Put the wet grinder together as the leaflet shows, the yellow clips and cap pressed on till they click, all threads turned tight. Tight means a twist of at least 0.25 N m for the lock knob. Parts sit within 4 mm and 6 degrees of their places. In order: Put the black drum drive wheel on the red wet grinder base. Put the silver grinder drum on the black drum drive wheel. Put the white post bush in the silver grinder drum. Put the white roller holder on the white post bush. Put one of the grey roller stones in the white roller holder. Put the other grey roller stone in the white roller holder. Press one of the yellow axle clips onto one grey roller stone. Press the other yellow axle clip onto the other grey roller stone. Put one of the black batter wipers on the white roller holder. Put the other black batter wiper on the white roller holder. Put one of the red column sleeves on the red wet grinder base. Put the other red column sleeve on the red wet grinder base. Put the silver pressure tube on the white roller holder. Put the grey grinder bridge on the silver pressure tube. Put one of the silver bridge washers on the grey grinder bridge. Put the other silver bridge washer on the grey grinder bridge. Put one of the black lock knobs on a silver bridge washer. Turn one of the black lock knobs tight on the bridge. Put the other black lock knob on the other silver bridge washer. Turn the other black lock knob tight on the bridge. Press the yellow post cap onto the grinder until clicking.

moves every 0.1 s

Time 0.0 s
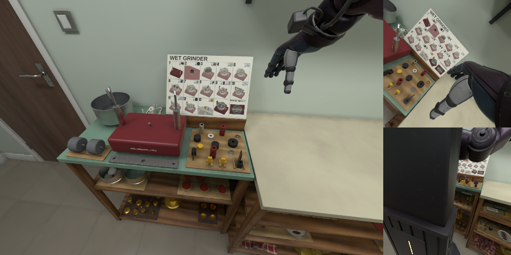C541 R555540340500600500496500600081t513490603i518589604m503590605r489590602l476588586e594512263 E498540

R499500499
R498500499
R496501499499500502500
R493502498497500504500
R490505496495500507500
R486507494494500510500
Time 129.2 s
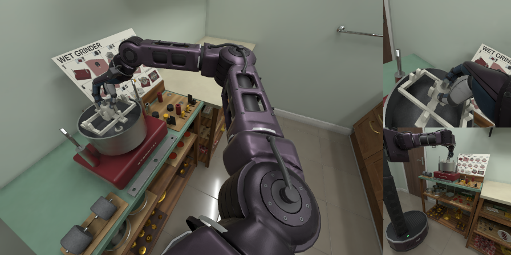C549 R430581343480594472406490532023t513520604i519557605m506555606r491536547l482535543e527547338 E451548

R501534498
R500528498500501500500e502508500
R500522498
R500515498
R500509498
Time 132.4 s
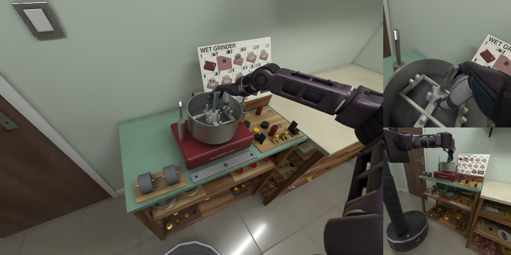C547 R523587360466594492451490587062t513502605i520577606m506576606r491535550l482534546e593550293 E492546

R498449499i500513499r500499505l501498503
R497444495499500499500r500499504l501499502e496478500
R494460477498500497500l501499502e502477493
R488483456497500494500
R482505445496500491500r500500501l500500501
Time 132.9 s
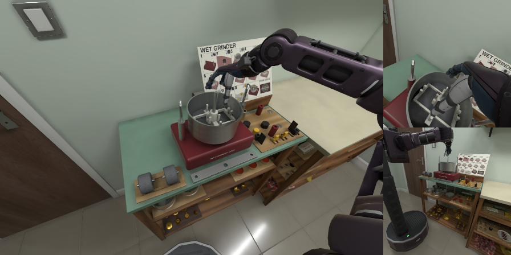C547 R521570352470595490451494587079t513493604i520585605m506585605r491534554l482532549e593540290 E492546

R476517443495500489500l500500501
R470525446493501488500
R465528450493501487500
R461531455493501487500
R458532459493501487500e457485529
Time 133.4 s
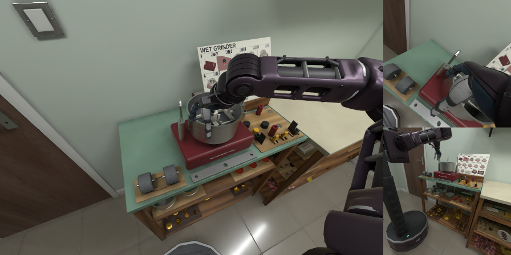C547 R504583324492598479453515587079t513493604i520585605m506585605r491534555l482532550e587536295 E492546

R455534463492501486500
R453535467492500486500
R449536472493500486500e424492529
R448537477493501487500e417493521
R446537484494501487500
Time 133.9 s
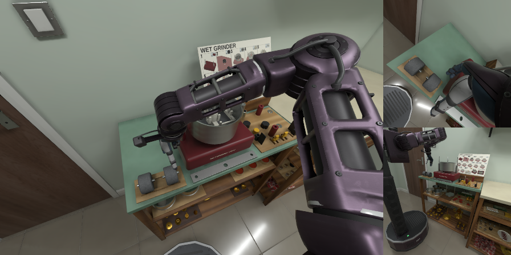C547 R481601309515593466461537584079t513493604i520585605m506585605r491534555l482532550e552530310 E492546

R446537490494501488500
R449534497495501490500
R455531503496501493500
R465527507498500495500e459531498
R474523508498500496500e474537499
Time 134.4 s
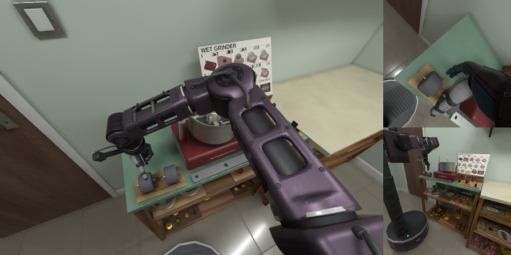C547 R459617309529587459469549581079t513493604i520585605m506585605r491534555l482532550e520543312 E492546

R485517506499500498500e487532500
R493513504500500499500e495522500
R498507501
R500502500
hold
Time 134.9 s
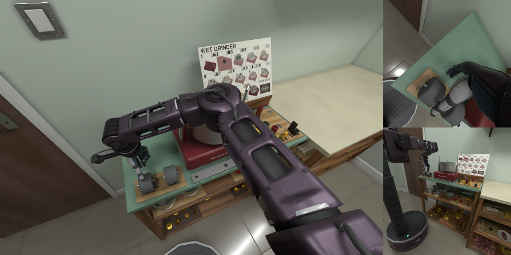C547 R456622311531586459470550581079t513493604i520585605m506585605r491534555l482532550e516553312 E492546

R500500500
hold
hold
R501506496500501500500e503509501
R502513493
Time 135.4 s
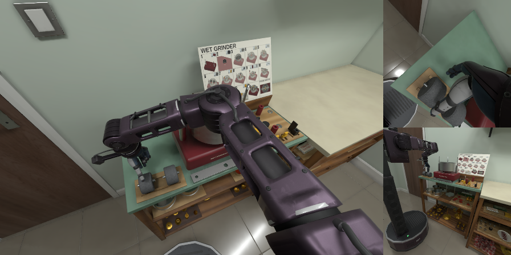C547 R457624310530586458470550581079t513493604i520585605m506585605r491534555l482532550e516554312 E492546

R504520489e505521501
R505523487e503525500
R504521488e505522500
R502514491e503516499
R501508494
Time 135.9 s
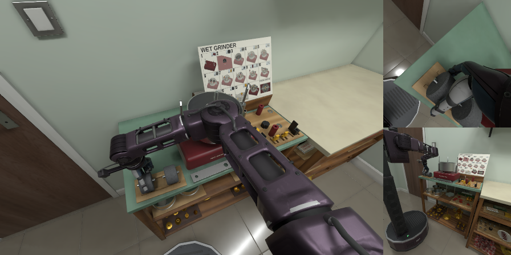C547 R458633305530586458470550581079t513493604i520585605m506585605r491534555l482532550e518564312 E492546

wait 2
Rr501500502
hold
Rt500512500i500487500m500487500r500500502
hold
Rt500510499i500488500m500488500
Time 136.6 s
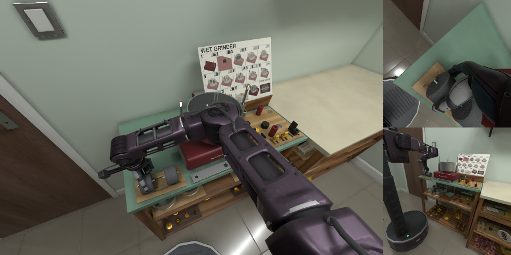C547 R458633305530586459470550582064t513500604i520577605m506577605r492534554l482532550e518565312 E492546

Rt500502500i500498500m500498500r500500501
Rt500515502i499493501m499493500r500500499l500501499
Rt501527500i499487501m499487499r500500498l501500498
Rt501531498i499485500m499485498r500500498l501500498
Rt502531497i499484499m500484497r500500498l501500498
R500500498r500500498l501500498
R500498498r500500498l500500498
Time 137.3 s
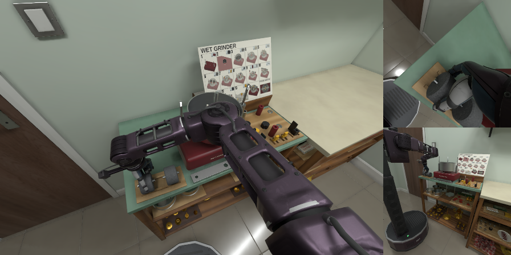C547 R458633305530586458470550581062t512502605i520576605m505576605r492534551l483533547e518565312 E492546

R500496498r500500498l500500498
R500493498
R500491499r500501498l500501498
R500490499
R500492499e501492501
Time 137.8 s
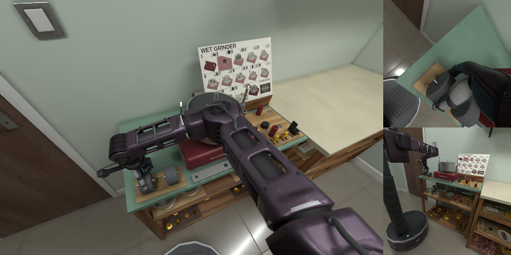C547 R459631305530586458470550581062t513502605i520576605m506576605r492535548l482533544e518564312 E492546

R499494500
Rt500530497r500501499l500501499
hold
hold
R501492498
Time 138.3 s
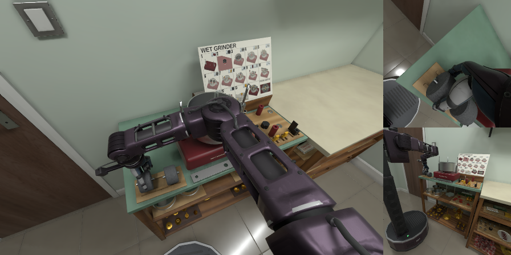C547 R458629305530586458470550581062t513502605i520576605m506576605r492536547l482535543e518562312 E492546

R501483498501500501500e503484502
R504472496503500501500e504471502
R508462494504500501500e508456501
R517452492505500502500e513436497
R526449490505499502500e519424490
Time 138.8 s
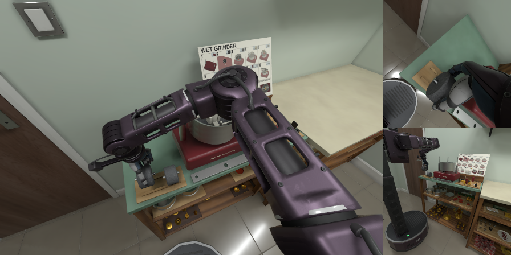C547 R464612303528589464469544584062t513502605i520576605m506576605r492536547l482535543e521544312 E492546

R535447493506499502500e527418481
R542448497507500503500e538431479
R545452505508500503500e551451481
R546456513508499503500e554460477
R545458523508499503500e556468475
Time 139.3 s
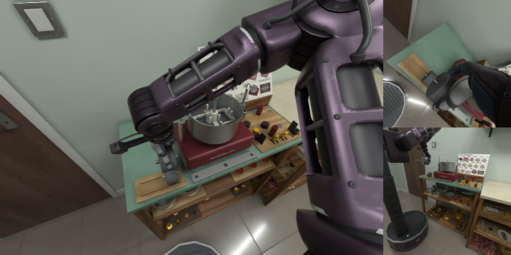C547 R485589306523594477465530589062t513502605i520576605m506576605r492536547l482535543e542513303 E492546

R543461529509499503500e557481477
R540465536509499503500e554495482
R536469542509499502500
R531474548509500502500
R527480552509500503500
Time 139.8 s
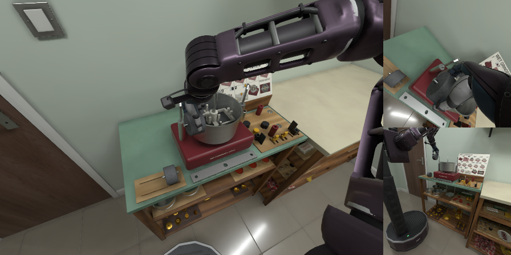C547 R503574327517598491463515592062t513502605i520576605m506576605r492536547l482535543e567510294 E492546

R523489555508499503500
R518499556508499502500
R511512551507499502500
R505523540506500502500
R501528525505500501500
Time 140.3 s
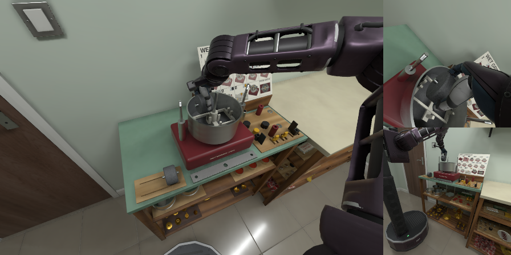C547 R511579352513599502462503592062t513502605i520576605m506576605r492536547l482535543e573520297 E492546

R499528512504500501500
R498522504
R498515500
R498506499
R498501498
